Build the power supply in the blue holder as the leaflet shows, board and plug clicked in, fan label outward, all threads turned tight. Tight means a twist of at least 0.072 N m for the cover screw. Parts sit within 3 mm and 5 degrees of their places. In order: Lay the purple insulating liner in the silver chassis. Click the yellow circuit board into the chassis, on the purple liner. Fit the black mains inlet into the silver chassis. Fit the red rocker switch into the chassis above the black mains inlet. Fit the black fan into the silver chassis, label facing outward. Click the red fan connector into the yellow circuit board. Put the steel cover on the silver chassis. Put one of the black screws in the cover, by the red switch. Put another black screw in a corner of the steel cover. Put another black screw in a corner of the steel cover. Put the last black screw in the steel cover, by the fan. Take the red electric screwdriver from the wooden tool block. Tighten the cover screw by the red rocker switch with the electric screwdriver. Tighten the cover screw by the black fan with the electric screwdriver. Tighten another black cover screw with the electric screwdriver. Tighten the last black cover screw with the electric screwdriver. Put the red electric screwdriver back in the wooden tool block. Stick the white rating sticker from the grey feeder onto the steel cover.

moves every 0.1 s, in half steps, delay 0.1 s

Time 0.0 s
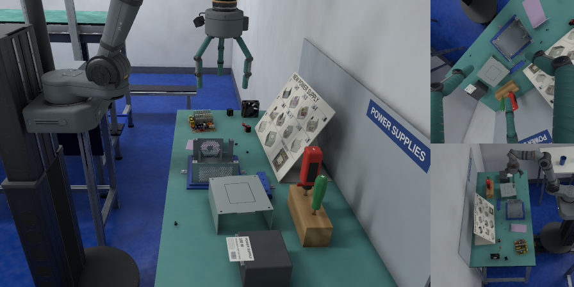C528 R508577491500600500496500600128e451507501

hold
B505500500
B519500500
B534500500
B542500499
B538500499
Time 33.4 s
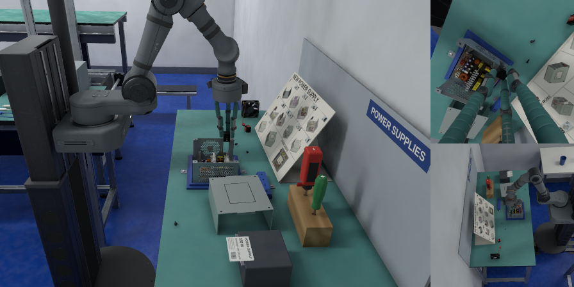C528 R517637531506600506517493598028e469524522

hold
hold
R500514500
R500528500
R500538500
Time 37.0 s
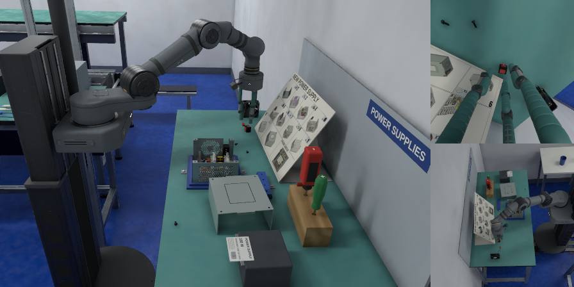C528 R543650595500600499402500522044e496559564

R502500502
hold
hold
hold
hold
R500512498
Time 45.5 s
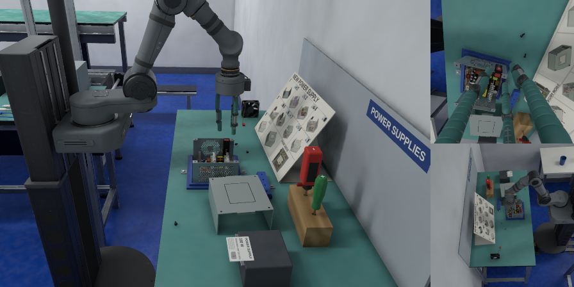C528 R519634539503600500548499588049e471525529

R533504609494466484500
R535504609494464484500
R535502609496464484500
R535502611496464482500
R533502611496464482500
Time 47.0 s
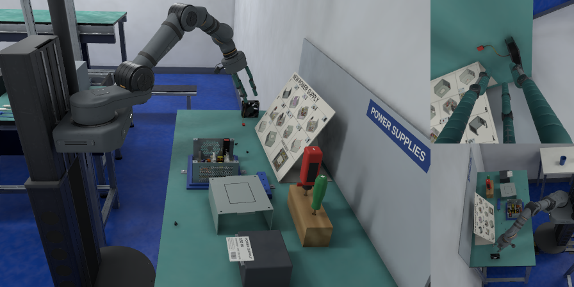C528 R545636625545589502459518590049e475547582

R519500548495484490500
R513500533497490492500
R508500521498494496500
R505498510500496498500
R502500502
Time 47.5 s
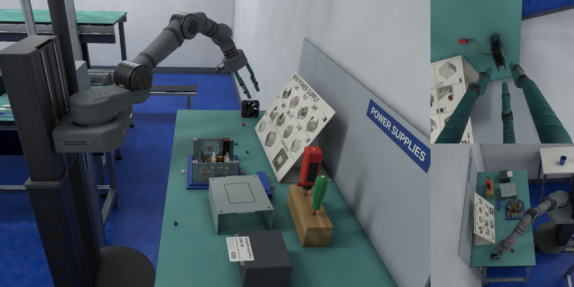C528 R549636635549587503451525584049e476556590

hold
hold
hold
R508512499
R516524496
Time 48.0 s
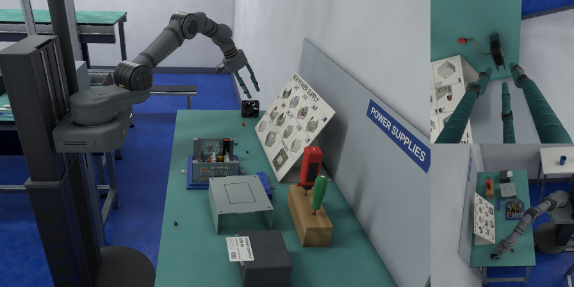C528 R549636635550587504451525583049e476556590

R520534496
R522534498
R516526500
R510518501
R504508502
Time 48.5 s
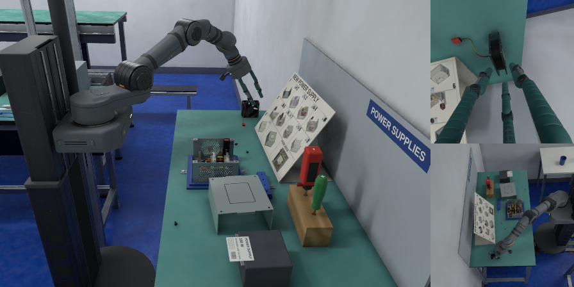C528 R554644635550587503451525584049e479562590

R502502500
hold
R500500500500500500473
hold
hold
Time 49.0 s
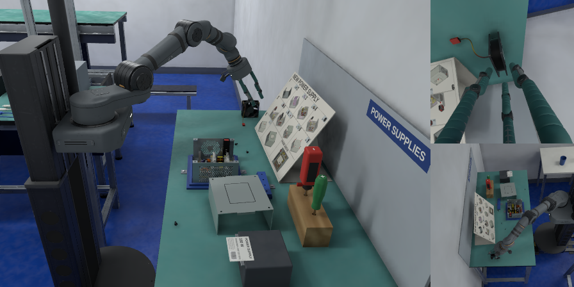C528 R554644635550587503451525584047e480563591

hold
hold
hold
hold
hold
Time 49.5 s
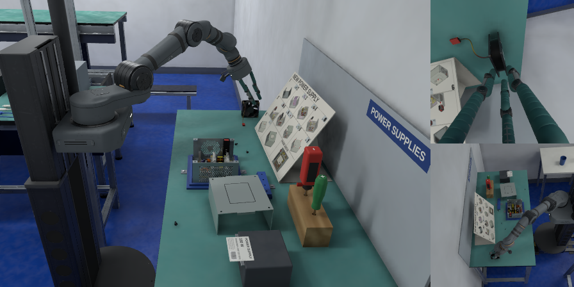C528 R554645635550587503451525584030e480563591

R500500500500500498490
hold
hold
hold
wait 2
R500484498
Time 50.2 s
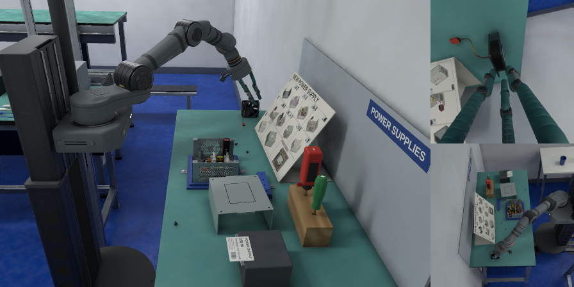C528 R554644635550586503451525584029e479563591

R497468494
R490452479
R482446460500500502500
R471448433
R461454412
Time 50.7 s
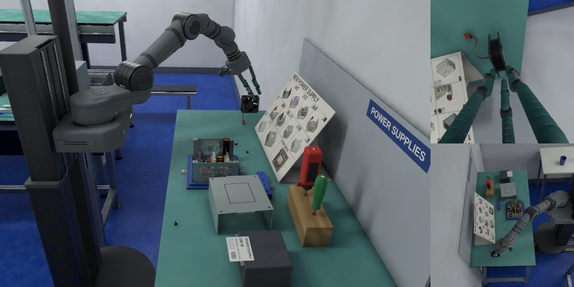C528 R552636631551586504451525583029e477554586

R456456402498502502500
R453456398
R453458398498502504500
R455458398
R455458398498504504500
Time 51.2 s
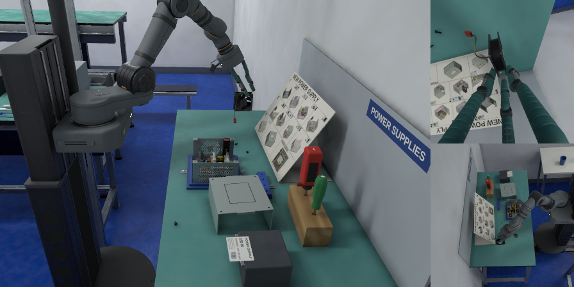C528 R541624605550586504451525584029e467532566

R456458400
R456458400
R456458400
R455456398498502502500
R455456398
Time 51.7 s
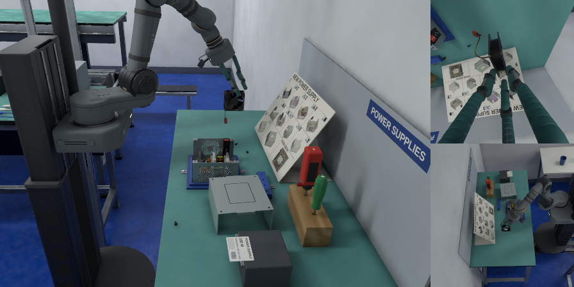C528 R529612578549587503452524584029e452521543

R456458400498502504500
R458460404
R469470429
R481480456498502502500
R489486471
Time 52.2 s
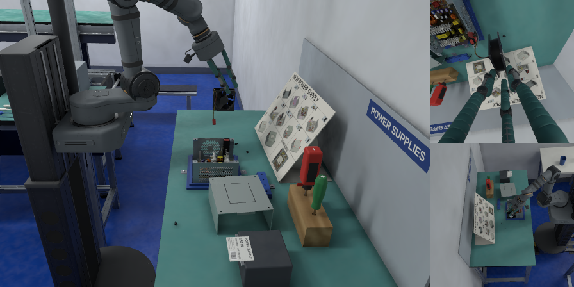C528 R518602554548587503452523585029e435520521

R491488475e496502464
R489488471e512500438
R487486469e513500434
R484484465e506500437
R477480454e498500426
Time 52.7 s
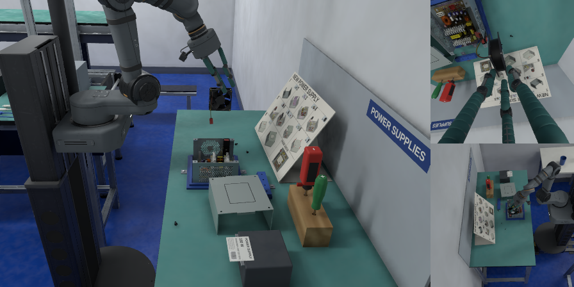C528 R514599546548588501453524585029e434521509

R472474441e492500418
R474474440e485500429
R477480452500500502500e485500449
R485488471e489500469
R492492485e492500483
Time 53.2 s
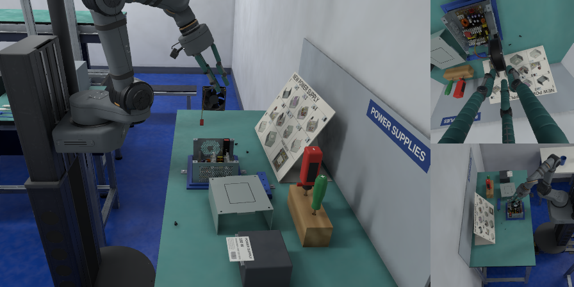C528 R508593532548588502453524585029e431521490

R497496492
hold
hold
R500500502500502500500
R500500500
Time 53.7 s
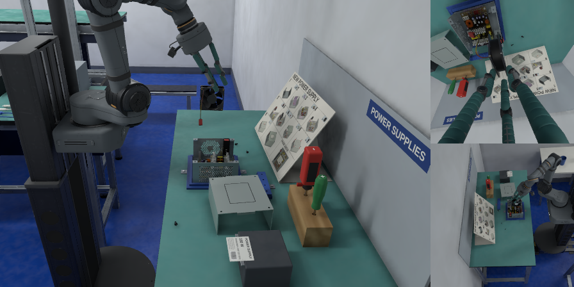C528 R507592530547588501453524585029e430521488

hold
hold
R500504500
R500516500e500514500
R500530500e500532498
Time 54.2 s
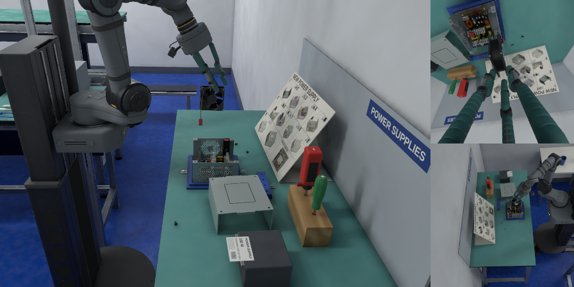C528 R507592530547588501454524585029e430521488

R500542500e500544498
R500552500e500544500
R500552500e500542500
R500544500e500542500
R500542500e500542500
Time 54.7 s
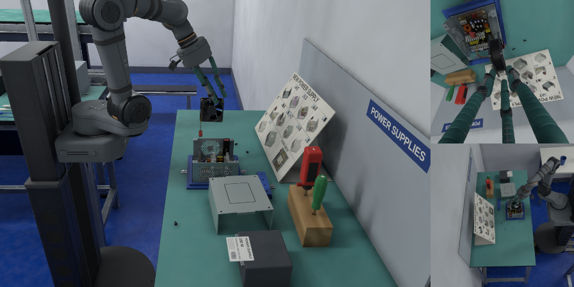C528 R507604530547588501454524585029e430531488

R500540500e498542500
R500540500e498542500
R500540500e500542500
R500540500e500542498
R498536500e500542498
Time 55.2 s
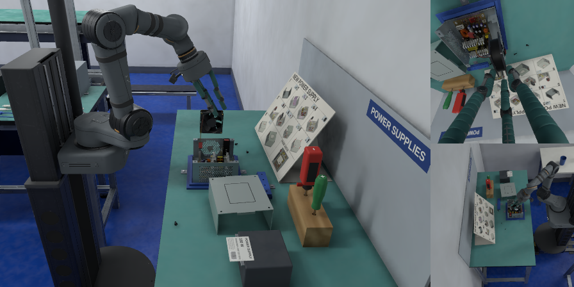C528 R507615530547588501454524585029e430542488

R498526500e498540498
hold
hold
hold
hold
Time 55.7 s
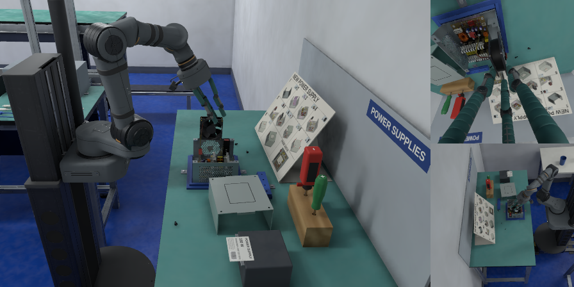C528 R507620530547588501454524585029e430550488

hold
R500514500
R500526498502500502500
R500534498e506496495
R500532500502498500500e510494495
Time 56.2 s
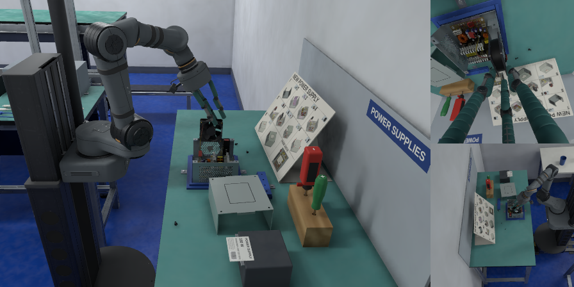C528 R507623530547588501454523585029e430550488

R498530502502498500500e508496497
R498524502
R498520502
R500514502
R500510502
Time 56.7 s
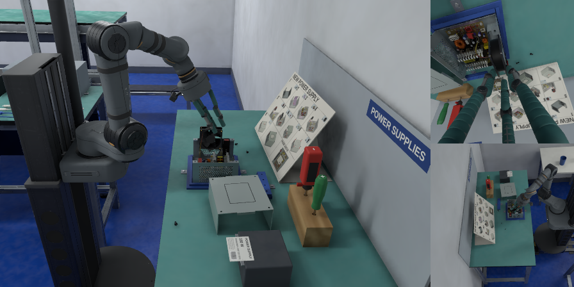C528 R507630530547588503453523585029e432549488

R500506502502500498500
R498506502502500496500
R496504502501500494500
hold
hold
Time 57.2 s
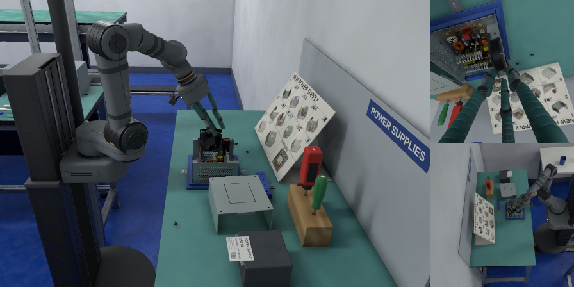C528 R507632530550587502454524586029e432549488

R498500502
hold
hold
hold
hold
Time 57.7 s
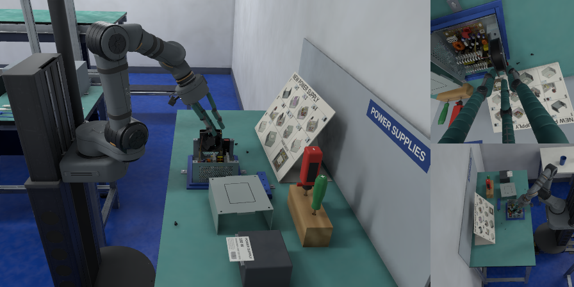C528 R507633530550587502454524586029e432549488

R500512502
R500524502
R500530502
R498528502
R498522502
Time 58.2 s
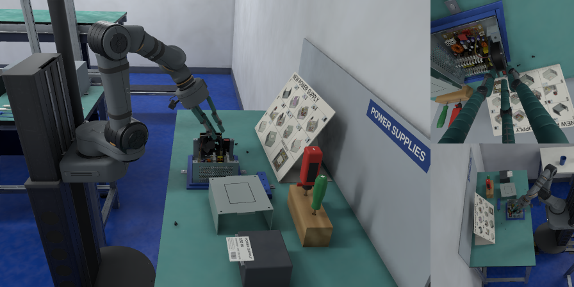C528 R507637530550587502454524586029e433549489

R498516502500500500510
R500508502500500500509
hold
hold
hold
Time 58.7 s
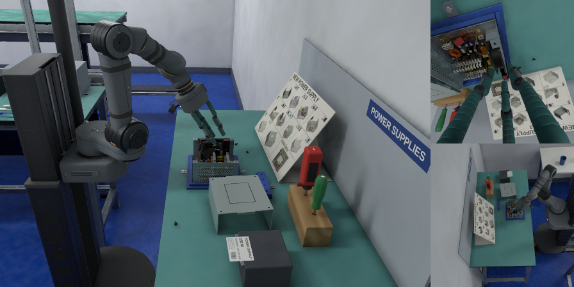C528 R507640530550586502454524586039e434549490

hold
hold
R498488498502500504469
R497478494507502507500
R493484487516508516500
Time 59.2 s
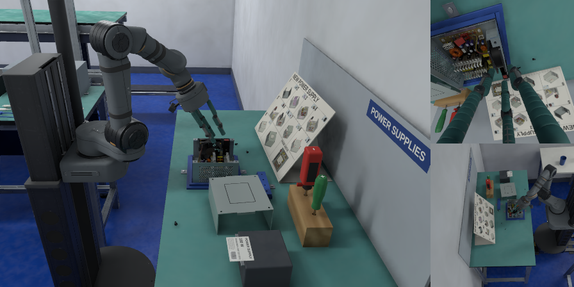C528 R506638530549587503454522586035e434549490

R490498481525512526500
R487506475534516535500
R483508474540518540500
R481508474544520542500
R481508474544520542500
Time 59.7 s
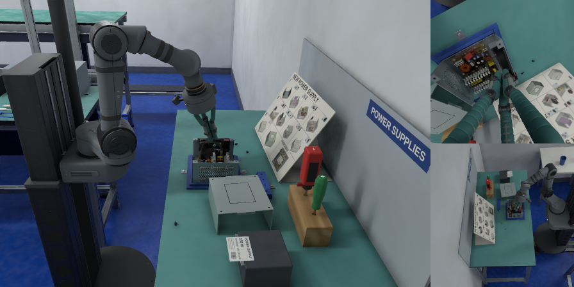C528 R503638524524594524465485593005e433549487

R483506476545520544500
R484506478544518542500
R486508479541518532500e550526455
R488510483540516522500
R489514487535514510500
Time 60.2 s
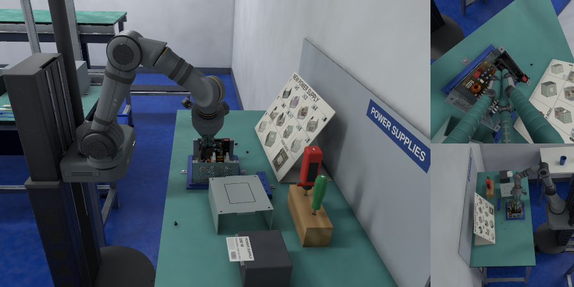C528 R499640518499581559494442581005e446553479

R495522492526512503500
R498522498514506501500
R498518498
R498510500
hold
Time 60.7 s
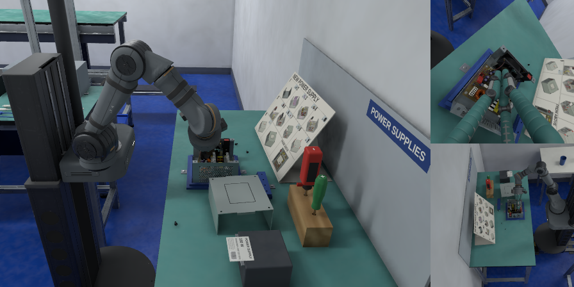C528 R498644516501570572501428570005e451557472

R500500500
hold
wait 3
R501510506
R499520514
R500524518
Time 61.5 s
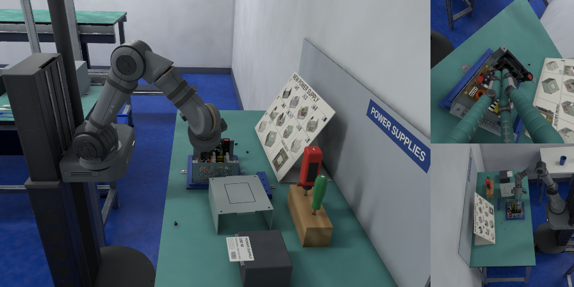C528 R498645517501570571501429570005e451557472

R498524518
R489518513500494500500
R481514508500486500500
R472508505500480500500
R468506503500474500500
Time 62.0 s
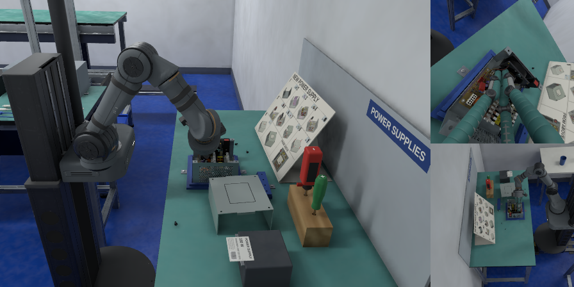C528 R496651521498570571498429570005e455559474

R466508505500472500500
R469514509500470500500
R471516509500472500500
R475512507500474502500
R479502494498480500500
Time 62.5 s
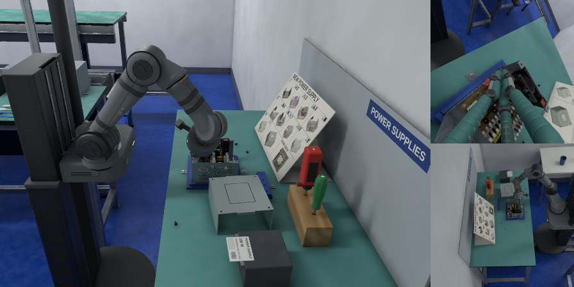C528 R488653522481570569481429567005e460561475

R486490481498488500500
R495474472500494500500
R505466465500498500527
R508464465
R507466467
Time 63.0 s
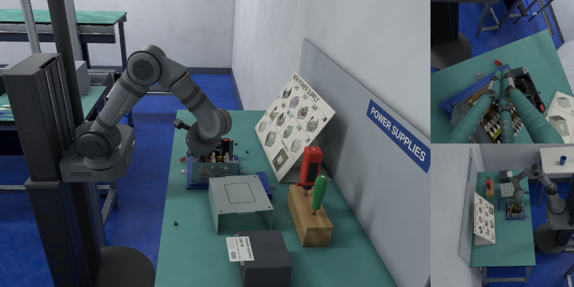C528 R485649517474571566474429565005e459561474

R504474478
R503484486
hold
R502498498
hold
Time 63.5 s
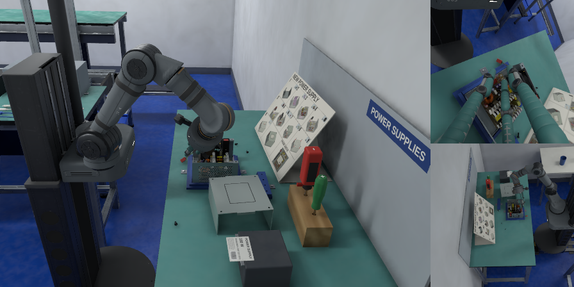C528 R487643512474571566474429566032e457560472

hold
hold
hold
hold
hold
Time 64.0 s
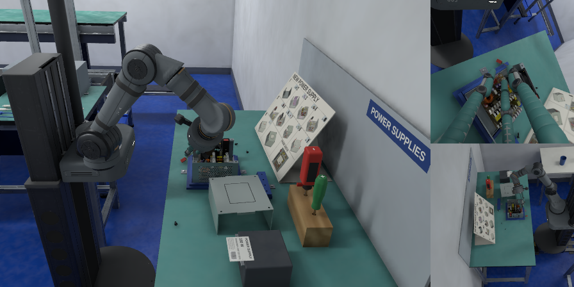C528 R487643512474570566474429565032e458560472

hold
R498494502501492494490
R497486506501482488500
R493480511500470482500
R491478513500460476500
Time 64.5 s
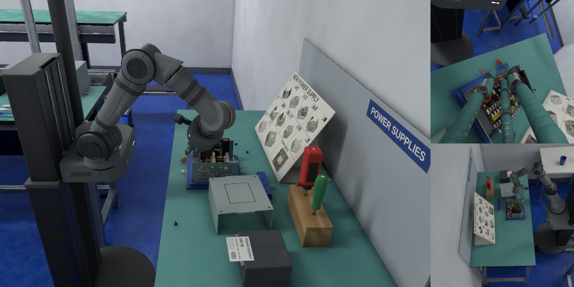C528 R486642512473571565467430563025e457559473

R489486515499450470500
R488492517501444468500
R488496519501440468500
R490498519503438466500
R490500519503438466500
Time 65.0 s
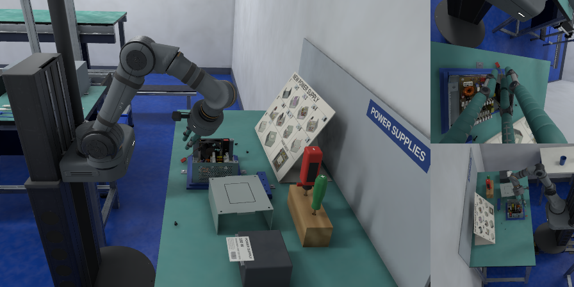C528 R483639516467580550425445538022e454556480

R488502517501438468500
R488506517501438470500
R490510519501436474500
R490516519502434478500
R490524517502434480500
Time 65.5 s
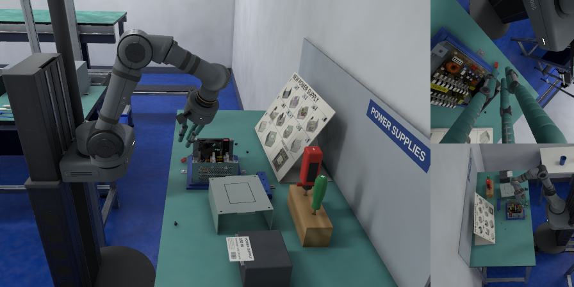C528 R480640521468589532405471485022e450553487

R489540515500440484500
R491556513501452486500
R495562509501470492500e516514516
R496556504502486496500e517518510
R498540500e513514505
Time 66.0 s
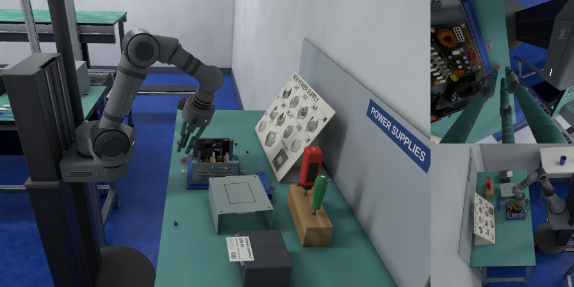C528 R478652525469593517421484441022e453555493

R500524500500500498500
hold
R500502500
hold
hold
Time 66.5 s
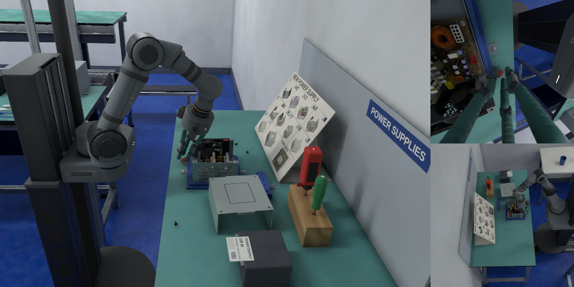C528 R478658525469594516422485440022e455557494

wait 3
R494506503
R488510503
R486512503
R492512503
R498512504
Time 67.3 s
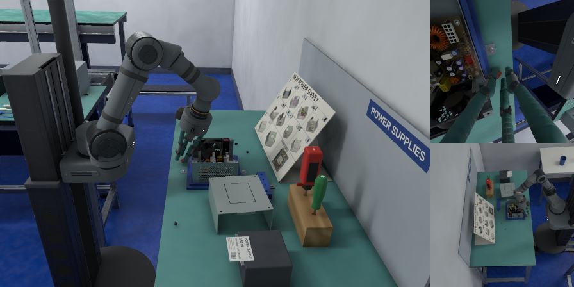C528 R476659526469594516421485440022e454557495

R502510504
R502510504
R502508504
hold
R502504502
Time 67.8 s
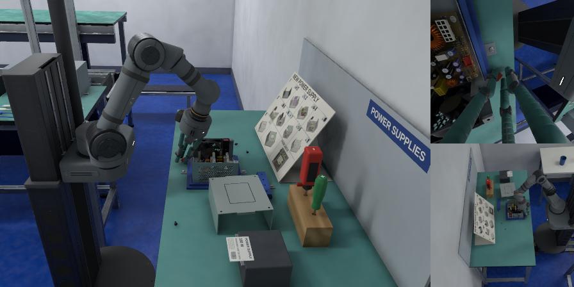C528 R476662526469594516421484440022e456557496

R502504502500500500491
hold
hold
hold
hold
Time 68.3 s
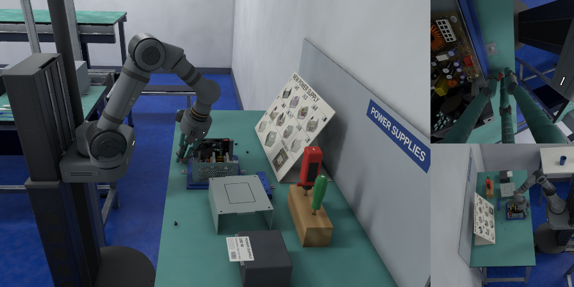C528 R476662526469594516421484440017e456558496

hold
hold
R500502502500500502507
hold
hold
hold
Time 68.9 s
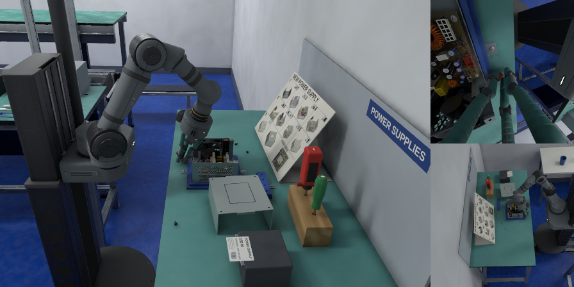C528 R476662526469594516421484440017e457558496

hold
R498492498
R498484496
R499476490
R503474486
R504474483496506498500
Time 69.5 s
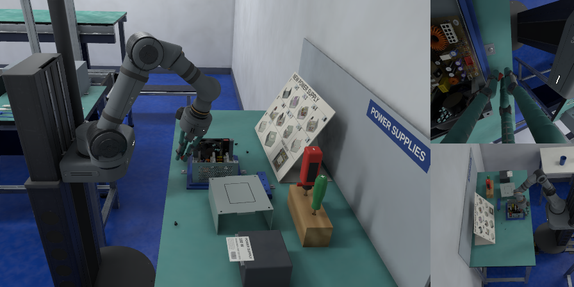C528 R476658525469594516421484440017e455557495

R508476481490512497500
R512486483481522492500
R515498486475532489500
R519504488470542483500
R523504486469548475500
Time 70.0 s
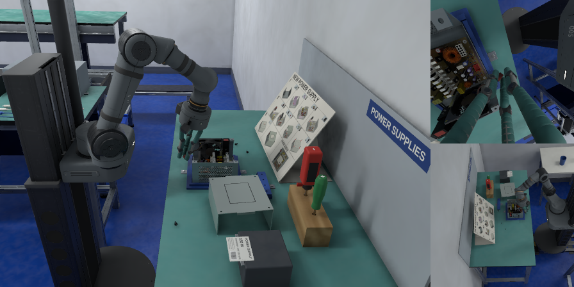C528 R479655521478597507410482460017e450554494

R522504484472550467500
R522502484476550460500
R521502486477546456500
R521502488481542452500
R519502490485534449500
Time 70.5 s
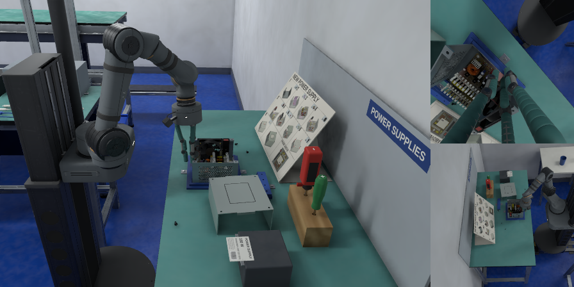C528 R485656516511598486401511503017e441551495

R515500490489526451500e465504514
R511498493492520459500e476506519
R508498495495514468500e492504519
R508500499496510480500
R506500499497506488500
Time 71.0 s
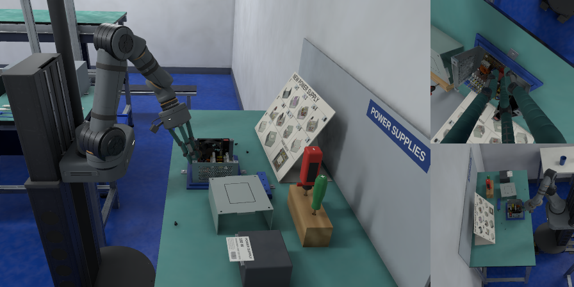C528 R488656514542587473414548519017e434552498

R502498500499504494500
hold
hold
hold
hold
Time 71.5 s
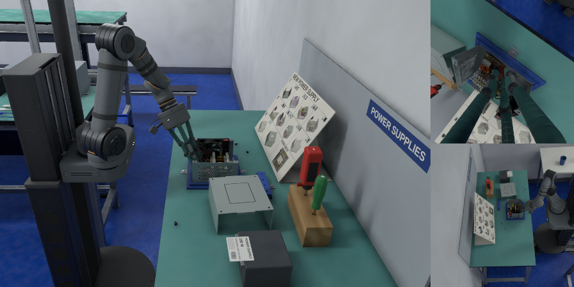C528 R489656514545585471416551521017e434552500

hold
hold
R500502496499500506500
R499504494499500512500
R500504496500502516500
R500502498499500514500
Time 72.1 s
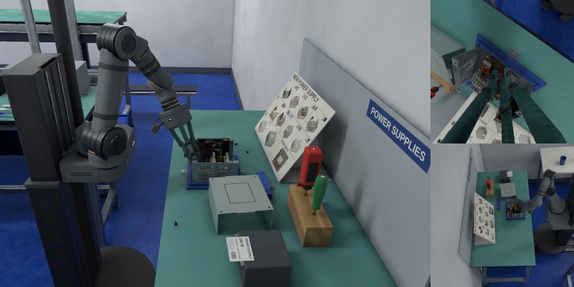C528 R489656514539587471414546521017e435552500

R500502500499500510500
R500504498
hold
hold
hold
